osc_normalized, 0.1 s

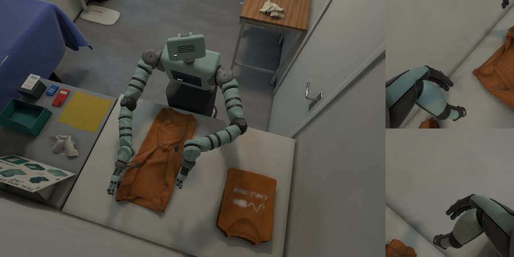R 863 -138 122, 71 0 -70, 70 0 71, 45, tips 13 11 105, 18 68 105, 3 69 105. L 713 179 193, 10 0 -99, -99 1 -10, 45, tips 13 -10 105, 18 -68 105, 4 -69 105. Base. Camera 922 299 1315, -40 -13 -91, -32 95 1

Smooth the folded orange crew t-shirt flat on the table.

[-0.041, -0.031, 0.041, 0.006, 0.068, -0.002, -0.13, 0.000, 0.000, 0.000, 0.000, 0.000, 0.000, 0.000, 0.000, 0.000, 0.000, 0.000, 0.000, 0.000, 0.000, 0.000, -0.13, 0.000, 0.000, 0.000, 0.000, 0.000, 0.000, 0.000, 0.000, 0.000, 0.000, 0.000, 0.000]
